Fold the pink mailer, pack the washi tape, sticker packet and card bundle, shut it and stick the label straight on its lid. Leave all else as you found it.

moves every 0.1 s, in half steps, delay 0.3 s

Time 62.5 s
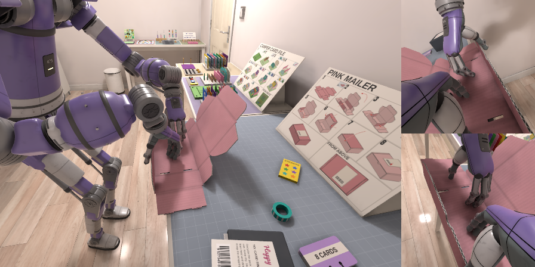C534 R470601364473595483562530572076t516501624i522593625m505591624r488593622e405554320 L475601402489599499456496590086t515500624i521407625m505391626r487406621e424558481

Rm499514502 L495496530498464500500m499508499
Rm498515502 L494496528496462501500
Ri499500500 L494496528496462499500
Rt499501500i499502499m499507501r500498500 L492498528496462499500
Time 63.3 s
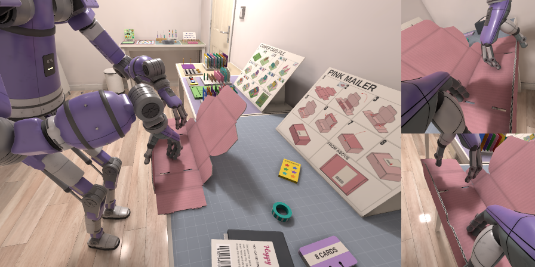C534 R470601364473595483562530573077t515500625i521593625m504590625r488591622e405554320 L471597414494599487415502552078t515500624i521407625m504407625r487406621e406565490

Rt500501500m500501501 L487502525495464497500
Ri500503500 L485502526495464495500
L485502526495464495500
L483502524495464495500
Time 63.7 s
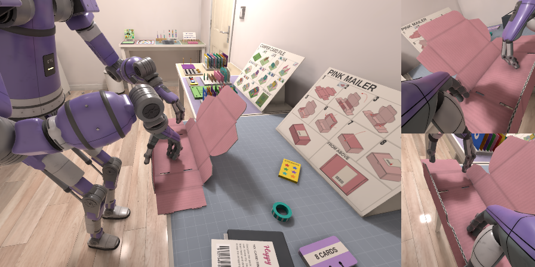C534 R470601364473595484562530573077t515499624i521592625m504590624r488588622e405554320 L469597420501598481403505526078t515500624i521407625m504407625r487406621e396569490

L480502519497464495500e447512484
L475504514496464491500e442512479
L462504505495466487500e426510472
L454504494496468484500e415508462
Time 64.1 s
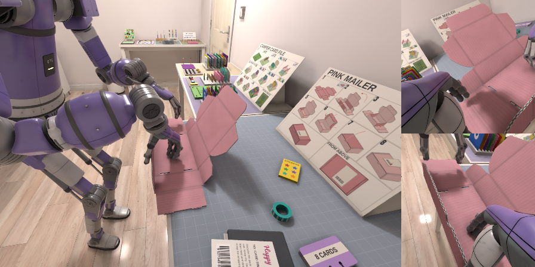C534 R470601364473595484562530573077t516499624i521592625m504590624r488588622e405554320 L465597426511597479401510498078t515500624i521407625m504407625r487406621e383572487

L455504482498468482500e416504450
L464508469497470480500e431504442
L487510454498474484500e478506448
L513512448497480488500e528510461
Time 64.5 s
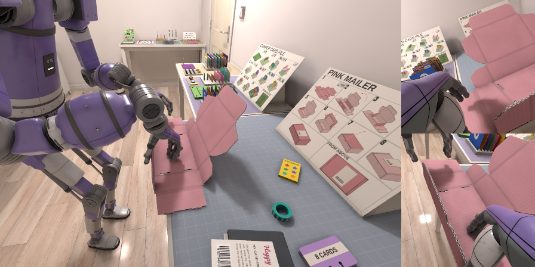C534 R470601364473595484562530573077t516499624i521592625m505590624r488588622e405554320 L456597425527594480406521472078t515500624i521407625m504407625r487406621e366574479

L531508466497490495500e551510488
L536504494496498501500e555506516
L536502506497502503500e553500527
L538500505495504503500e544498521
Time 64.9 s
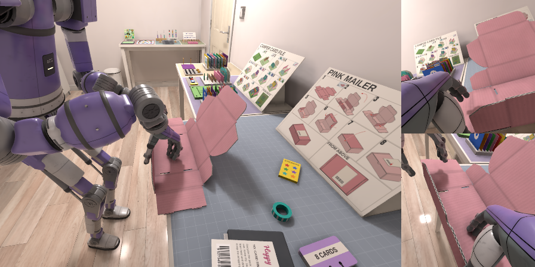C534 R470601364473595484562530573077t516499624i521592625m505590624r488588622e405554320 L457599416539590482414529458078t515500624i521407625m504407625r487406621e368575471

L543500500494504508500e541500507
L548502493494506512500
L551502482496510517500t501498501
L549500472495510522500e574494485
